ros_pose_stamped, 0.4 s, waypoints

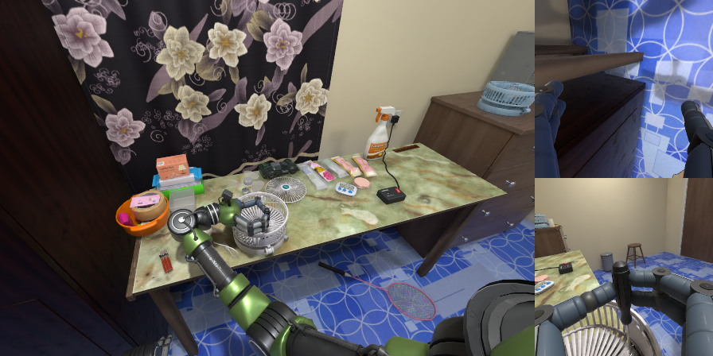R 537 -160 882, -44 -90 0, -90 44 -1, 10, tips 0 -15 128, 12 13 129, -12 13 129. L 412 217 439, 50 -1 -87, -86 2 -50, 126, tips 0 75 145, 12 -74 147, -12 -74 147. Camera 115 -24 1354, 76 -23 -61, -29 -96 0
right_pose: {position: {x: 0.5369, y: -0.1597, z: 0.8815}, orientation: {x: 0.371, y: -0.601, z: 0.376, w: 0.600}}
right_gripper: {position: 0.0101}
right_thumb: {thumb_x: 0.0000, thumb_y: -0.0146, thumb_z: 0.1284}
right_index: {index_x: 0.0115, index_y: 0.0126, index_z: 0.1291}
right_middle: {middle_x: -0.0115, middle_y: 0.0127, middle_z: 0.1294}
left_pose: {position: {x: 0.4124, y: 0.2167, z: 0.4387}, orientation: {x: -0.674, y: 0.691, z: -0.185, w: 0.182}}
left_gripper: {position: 0.1261}
left_thumb: {thumb_x: 0.0000, thumb_y: 0.0752, thumb_z: 0.1454}
left_index: {index_x: 0.0115, index_y: -0.0741, index_z: 0.1465}
left_middle: {middle_x: -0.0115, middle_y: -0.0741, middle_z: 0.1465}

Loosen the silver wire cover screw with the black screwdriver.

right_pose: {position: {x: 0.5405, y: -0.1618, z: 0.8796}, orientation: {x: 0.501, y: -0.497, z: 0.506, w: 0.497}}
right_gripper: {position: 0.0000}
right_thumb: {thumb_x: 0.0000, thumb_y: -0.0010, thumb_z: 0.1206}
right_index: {index_x: 0.0115, index_y: 0.0012, index_z: 0.1235}
right_middle: {middle_x: -0.0115, middle_y: 0.0013, middle_z: 0.1239}
left_pose: {position: {x: 0.4126, y: 0.2165, z: 0.4388}, orientation: {x: -0.674, y: 0.692, z: -0.185, w: 0.182}}
